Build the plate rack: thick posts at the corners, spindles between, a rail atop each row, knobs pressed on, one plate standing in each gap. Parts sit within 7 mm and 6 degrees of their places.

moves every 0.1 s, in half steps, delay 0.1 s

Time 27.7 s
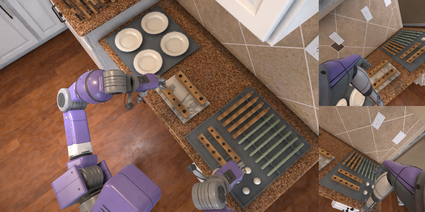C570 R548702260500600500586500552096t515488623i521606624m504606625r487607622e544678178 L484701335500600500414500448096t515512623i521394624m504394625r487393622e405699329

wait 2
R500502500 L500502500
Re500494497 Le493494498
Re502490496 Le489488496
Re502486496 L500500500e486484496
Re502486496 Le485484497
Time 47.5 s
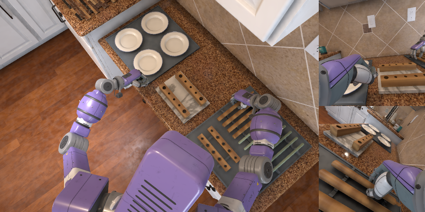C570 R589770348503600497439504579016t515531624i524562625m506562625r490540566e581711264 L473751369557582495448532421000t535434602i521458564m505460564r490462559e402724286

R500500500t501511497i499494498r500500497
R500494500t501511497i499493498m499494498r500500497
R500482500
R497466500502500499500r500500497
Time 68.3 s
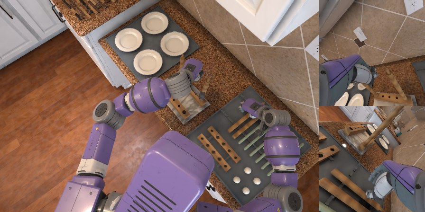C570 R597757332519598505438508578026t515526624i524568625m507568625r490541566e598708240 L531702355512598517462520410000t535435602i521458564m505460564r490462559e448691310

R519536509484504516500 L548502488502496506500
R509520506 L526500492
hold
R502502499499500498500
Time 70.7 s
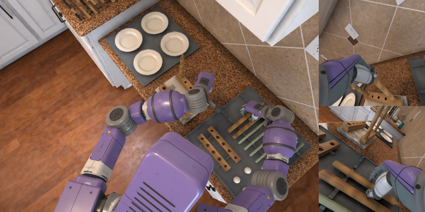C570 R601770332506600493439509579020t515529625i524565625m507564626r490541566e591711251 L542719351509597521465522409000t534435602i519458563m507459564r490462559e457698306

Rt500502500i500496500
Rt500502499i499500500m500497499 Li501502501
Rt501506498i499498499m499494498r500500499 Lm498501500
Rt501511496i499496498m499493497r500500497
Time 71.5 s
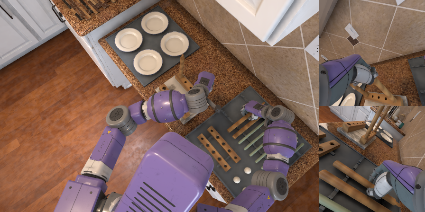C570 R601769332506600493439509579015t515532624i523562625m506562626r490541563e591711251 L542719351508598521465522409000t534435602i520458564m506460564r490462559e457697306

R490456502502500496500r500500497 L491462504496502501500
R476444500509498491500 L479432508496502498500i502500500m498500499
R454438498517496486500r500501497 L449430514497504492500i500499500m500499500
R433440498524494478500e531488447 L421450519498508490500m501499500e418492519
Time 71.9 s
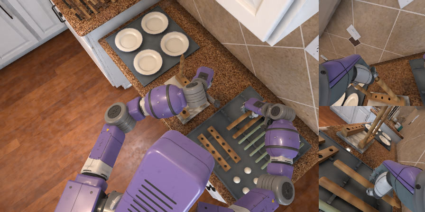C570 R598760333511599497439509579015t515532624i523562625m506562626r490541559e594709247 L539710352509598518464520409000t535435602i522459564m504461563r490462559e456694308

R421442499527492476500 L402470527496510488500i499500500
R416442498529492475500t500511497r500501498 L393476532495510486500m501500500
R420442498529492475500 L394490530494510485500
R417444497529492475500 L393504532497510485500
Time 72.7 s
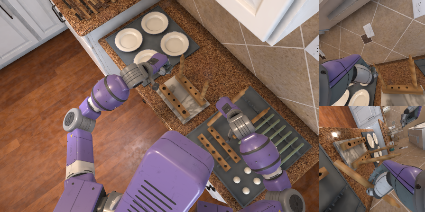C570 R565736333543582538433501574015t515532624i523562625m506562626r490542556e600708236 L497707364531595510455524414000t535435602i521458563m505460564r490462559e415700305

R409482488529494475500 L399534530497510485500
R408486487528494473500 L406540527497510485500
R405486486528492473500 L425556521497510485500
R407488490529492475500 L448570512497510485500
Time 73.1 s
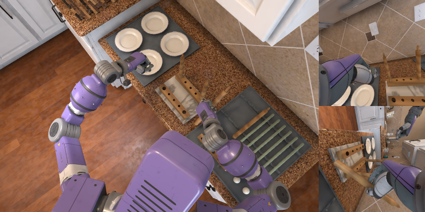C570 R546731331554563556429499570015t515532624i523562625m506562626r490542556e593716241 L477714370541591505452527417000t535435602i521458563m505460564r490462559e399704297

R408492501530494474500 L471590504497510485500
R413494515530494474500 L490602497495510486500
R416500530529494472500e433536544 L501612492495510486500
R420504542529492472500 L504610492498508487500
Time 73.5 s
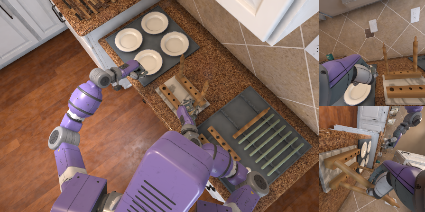C570 R527729333561538570425498566015t515532624i523562625m506562626r490542556e581727248 L472733370551586499448530420000t535435602i521458563m505460564r490462559e396713290

R421504551528492473500 L503592493499508488500
R423506554529492475500t499511497i500496499r500501500 L503564493499506491500
R430506557524494478500 L502532496
R437508559519494482500e442500539
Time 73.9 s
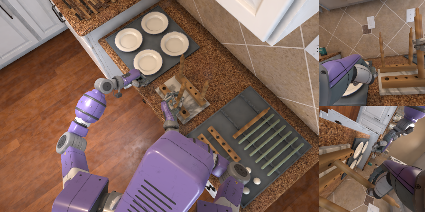C570 R511729344562511578422500562015t515532624i524562625m506562626r490543556e566732257 L473750369557582495447533422000t535435602i521458563m505460564r490462559e400722286

R447508564514496488500e449492538
R457508567508496494500e450488537
R463508570e450486537
R467508567 L500500500
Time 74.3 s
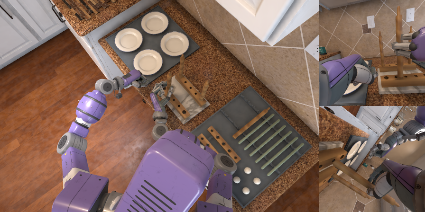C570 R499730357561499580420500561015t514532624i524562625m506562626r490543556e554732265 L473750369557582496447533422000t535435602i521458563m505460564r490462559e401723286

R474508557
R484506540498500501500
R493502522
hold
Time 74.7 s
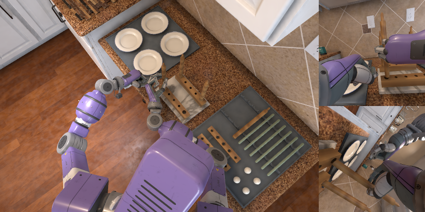C570 R494731368561499579421500561015t514532624i524562625m506562626r490543556e545729271 L473750369557582496447533422000t535435602i521458563m505460564r490462559e400723286

R501500502
hold
hold
R499504498503500498500
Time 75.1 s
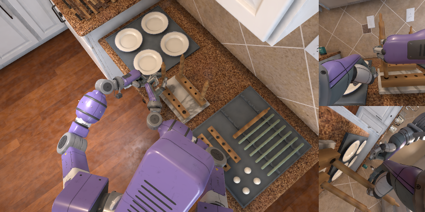C570 R494731368561500580420500561015t514532624i524562625m506562626r490543556e544729271 L473750369557582496447533422000t535435602i521458563m505460564r490462559e401723286

R499506496505500497500
R498508497
R500508500
R500512500
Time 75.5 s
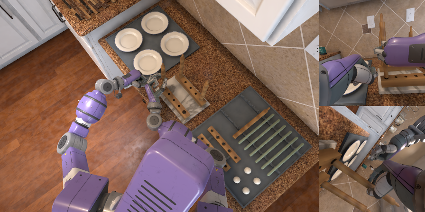C570 R494732368561497580420500561015t514532624i524562625m506562626r490543556e544729271 L473750369557582496447533422000t535435602i521458563m505460564r490462559e401723286

R500514500
R500512500
R500510500
R500508500
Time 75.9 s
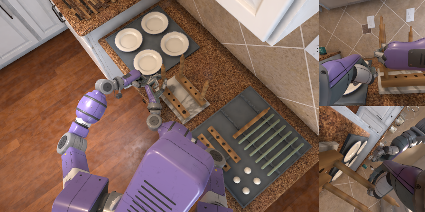C570 R494734368561497580420500561015t512532624i524562625m506562626r490543556e543730270 L473750369557582496447533422000t535435602i521458563m505460564r490462559e401723286

hold
Rt504511497m500493496
hold
Rt503508498i500497499m500495497
R500502500t501503500i500499500m500498500
R500500500t500499500i500501500m500501501
Rt500499500i500502500m500501501
Rt500498500i500502500m500502500
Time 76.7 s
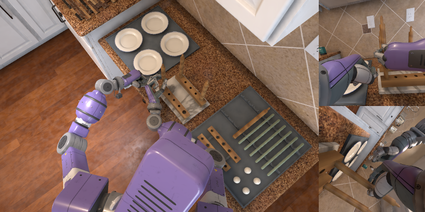C570 R494734368561497580420500561017t512530624i524563625m507563626r490543556e543730270 L473751369557582496447533422000t535435602i521458563m505460564r490462559e401723286

Rt500498500i500503500m500503500
R499500498t500496499i500505500m500506499r500499501 L500498500
R494498487t502496500i500503500r500498505 L500490500500498503500
R489496474t503497500m500503499r500497507 L500478503501496504500e485480506
R504498453r500498507 L500460503503494508500e481472508
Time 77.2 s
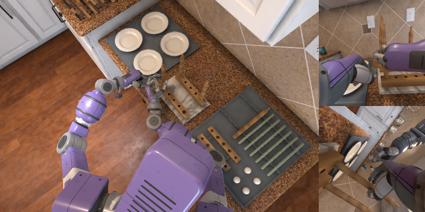C570 R493734367561497580420500561026t512527624i524568625m507568625r490542558e543731270 L473750369556582496447532422000t535435602i521458563m505460564r490462559e400722286

R529502438498500501500r500499505 L498448504504492512500
R555504429495502503500e572514459 L500444503502492513500
R570506429490502507500e579510456 L500444503502492513500
R576504431486504512500r500500501e580504451 L499442506504492512500
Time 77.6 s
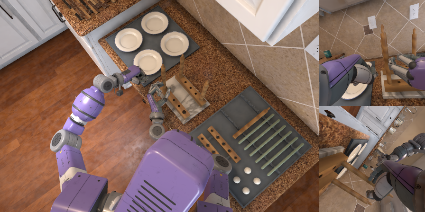C570 R498734355561499580420500561028t514525624i524568625m507569625r490540565e552734264 L472740370550586500449530419000t535435602i521458563m505460564r490462559e396716288

R582498435483506517500i500501500e578498450 L499442506504490512500
R582496440478508521500m500499500 L500444503502490513500
R581496445472508522500 L500446503502492513500
R582494450471508525500 L499444506502492513500
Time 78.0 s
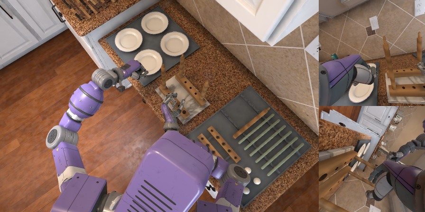C570 R515735341562516577422499563028t514525624i524568625m507569625r490540566e568733254 L472729371542591505452527417000t535435602i521458563m505460564r490462559e395710291

R584496456471508525500t501501500i500499500 L501446504502492513500
R587500471473508524500t501504500i499499500m500499500e570456463 L508448501504492512500
R590504486473508524500t500501500i500499500 L516452498504492512500
R595506499471508525500t500503500m500499500 L528456495502490513500
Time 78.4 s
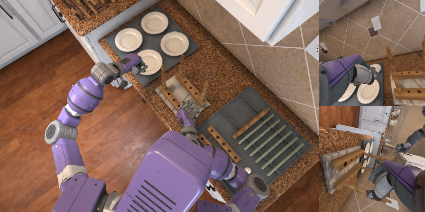C570 R532736331560542568426499567026t515526624i524568625m507568625r490540566e583727245 L472717372533594509455524414000t535435602i521458563m505460564r490462559e397704295

R596510508470508524500t500498500m500500501 L536462492502490513500
R599512516470508524500 L543464492504492512500
R598514514471508525500 L545466491504492512500
R595516509471508525500 L546468489502492513500
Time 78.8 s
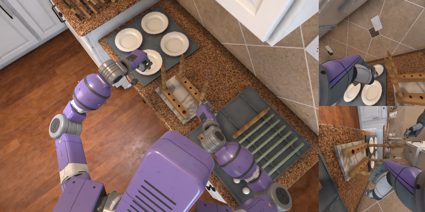C570 R552739332554565553429502571026t515527624i524568625m507567626r490540566e595715238 L478708370523596513458522412000t535435602i521458563m505460564r490462559e403700301

R596520504471508525500 L546470489503492515500
R594524495471508525500m500500499 L550480492503492515500
R591528487472508527500 L550490494504492512500
R588530482474508526500 L541498496501492509500e540484516
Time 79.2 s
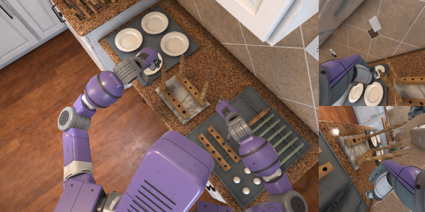C570 R572743332544583534433504574027t515526624i524568625m507567626r490540566e601706233 L488703369513598516462520410000t535435602i521458563m505460564r490462559e413695306

R588534479473508524500 L529502496502494506500e530486511
R587536478471506525500 L516504498501498504500
R588538479471506525500
R585544485470508524500 L500502500
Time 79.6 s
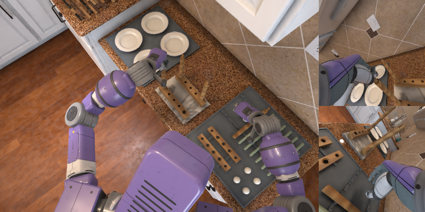C570 R590751327528595515436507577026t515526624i524568625m507567625r490540566e603702231 L494703368507598518465519409000t535435602i521458563m505460564r490462559e420693309

R571548494472508522500
R551548503477506519500
R533546509482504515500
R515530507
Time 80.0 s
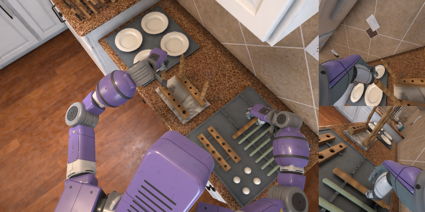C570 R605760325512599495438512578026t515526624i524568625m507567625r490540566e600705240 L494703368507598518464519409000t535435602i521458563m505460564r490462559e420693309

R505512504497502502500
hold
hold
R502502499 L500516500
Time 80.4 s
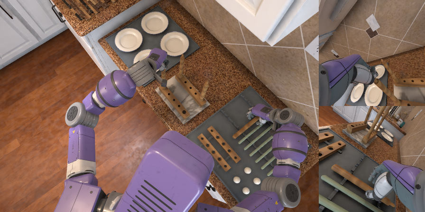C570 R607764326508599490439513578026t515526624i524568625m507567625r490540566e597706245 L494703368507598518464519409000t535435602i521458563m505460564r490462559e420693309

R502506499 L501530502
R499510498 L503542500
R499512498 L502548499
R500514497 L499554498
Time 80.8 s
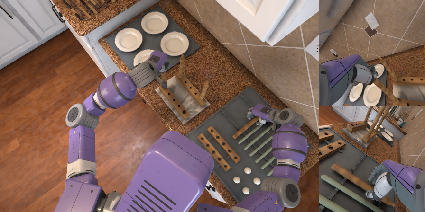C570 R607765325508599490439513578026t515526624i524568625m507567625r490540566e597706245 L495708368507598518464519409000t535435602i521458563m505460564r490462559e419696308

R502514499500502500500 L499558498
R500516500 L499566498m500500501
R500516503 L497568500
R501512502 L497556500
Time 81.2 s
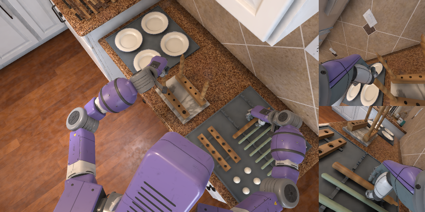C570 R607768325508599490440513579026t515526624i524568625m507567625r490540566e596707245 L495716368508598519464521409000t535435602i521458563m505460563r490462559e418701306

R500508500 L497544500
hold
R501504504499500498500 Lm500500502
Rt500502500i500499500m500498500 Li500500501
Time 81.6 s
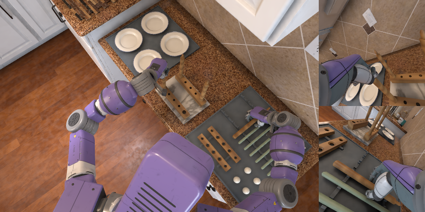C570 R607770324508599490439513579026t515526624i524568625m507567625r490540566e596708245 L495719368508597521464523409000t535435602i521458563m506460563r490462559e417703305

R501500504t500504500i500496500m500496500
Rt500504500
Rt500504500i500496500m500496500 Lm499501501
Rt500504500i500496500m500501500 Li501501500
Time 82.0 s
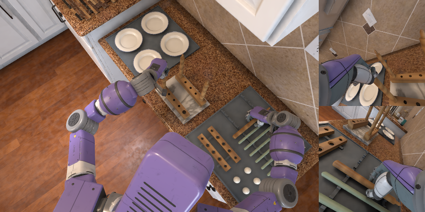C570 R607770324509599490440513579021t515529624i524565625m507565625r490540566e596708245 L494719368508597521464523409000t535435602i520457564m506459564r490462559e417703305

Ri500501500m500501500
Rt500501500 Lm499501500
Rt500502499i499497499m500497499 Li501502500
Rt500506498i499494499m499494499r500500498
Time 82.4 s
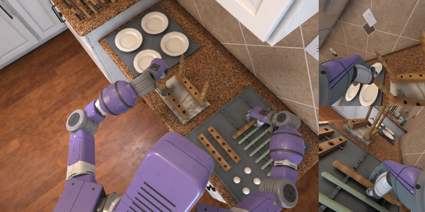C570 R607770324509599490440513579018t515532624i524565625m507565625r490540566e596708245 L494719368508597521464523409000t535435602i520457564m506459565r490462559e417703305

Rt501510497i499493499m499493498r500500497 Lm498502500
R501500504 L500538500
R500488503t501510497r500500497 L500520500
R498474504r500500497 L497496500m498501499e502484506
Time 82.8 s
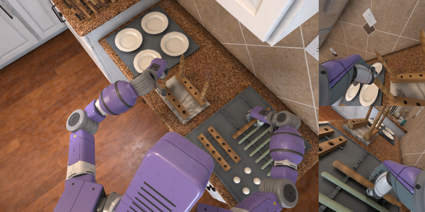C570 R607770325509599490440513579015t515533624i524563625m506563625r490540563e596708245 L494719368508597521464523409000t535435602i520458564m506460565r490462559e417703305

R489458505505500497500 L491458501494500499500e497468510
R476446504510498490500r500500497e525476466 L481422504495504493500i501500500
R453444503517496483500 L457420506496508488500m501499500
R433450506524496478500r500501497 L435454509495514482500i500499500
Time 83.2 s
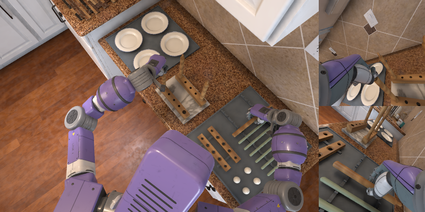C570 R604762326512599493440513579015t515533624i524563626m506563625r490540560e599705241 L493711368509598517464520409000t535435602i521459564m504461564r490462559e416698307

R421452509527494476500 L421504516496516476500
R419454510529492475500 L418548519494516475500
R419454510529492475500r500501499 L430578515494518475500
R419456510528494473500 L449590507494518475500
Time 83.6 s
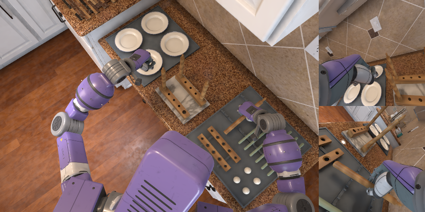C570 R590751328530595512438509578015t515533624i524563626m506563625r490541557e603702232 L478709370525596512457522412000t535435602i521458564m505460564r490462559e402700300

R421454509528494473500 L471602501494516475500
R423456508528494473500r500501499 L489610498494516475500
R423462508528492473500 L500614493494518475500
R419466506529492472500 L501614492496516476500
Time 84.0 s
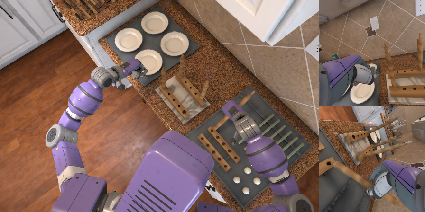C570 R574741331546582532436505577015t515533624i524563626m506563625r490542556e603703232 L472730371544590504451527417000t535435602i521458564m505460564r490462559e395711291

R416472503529494472500 L503594493496514481500
R416478498529494472500 L502566496498510487500
R412484496529494472500 L502536496e511514495
R412486493528494473500 L500512497499502498500
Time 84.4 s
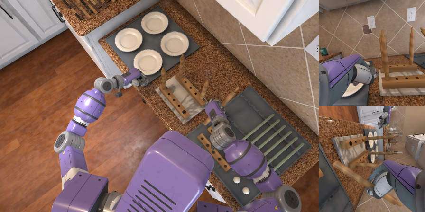C570 R557734332559563551433503574015t515533624i524563626m506563625r490543556e597712238 L473749369557582496447532422000t535435602i521458564m505460564r490462559e399721287

R411488492529494472500t500509498i499494498
R411490492529494472500e445548536
R412490496529494472500
R416490498529494472500
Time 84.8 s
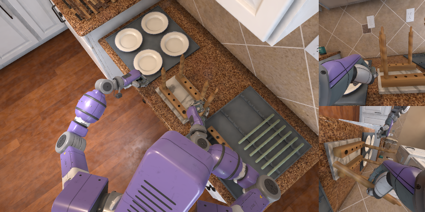C570 R539730331566539564430501572015t515532624i524562625m506563625r490543556e586722246 L473750369557582495447533422000t535435602i521458564m505460564r490462559e400721287

R429502506528494473500
R439510514528494473500
R458516520523494477500
R475516520517494483500
